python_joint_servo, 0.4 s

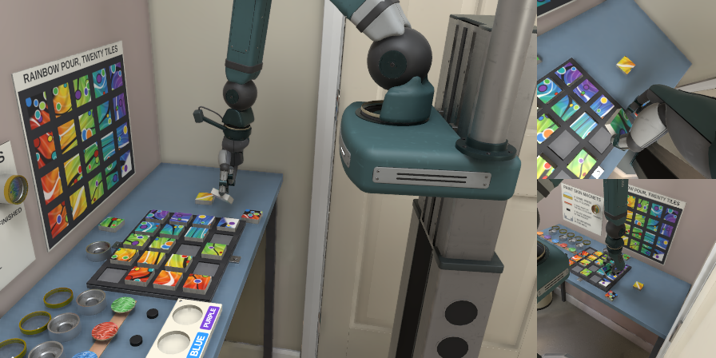R joints 21 39 132 4 71, 408 -94 103, 9 58 -81, 2 -82 -58, 26, tips 15 19 124, 16 75 126, 7 44 63. Torso joints 778. Base. Camera 227 899 593, 7 -91 -41, -100 -9 2
arm.servo_j([0.366, 0.683, 2.305, 0.062, 1.240])
arm.gripper.move(0.026)
arm.move_thumb(0.015, 0.019, 0.124)
arm.move_index(0.016, 0.075, 0.126)
arm.move_middle(0.007, 0.044, 0.063)
torso.move(0.778)
base.move(0.000, 0.000, 0.000)

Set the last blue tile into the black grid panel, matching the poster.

arm.servo_j([0.287, 0.691, 2.427, -0.316, 0.658])
arm.gripper.move(0.010)
arm.move_thumb(0.016, 0.029, 0.123)
arm.move_index(0.016, 0.066, 0.124)
